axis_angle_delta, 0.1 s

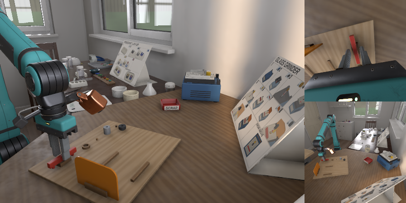R 507 -233 44, 0 0 -100, -96 27 0, 29. Base. Camera 884 -707 414, -21 91 -36, 98 22 0

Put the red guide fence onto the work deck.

position: 0.0 0.0 -0.7
base: 0.0 0.0 0.0
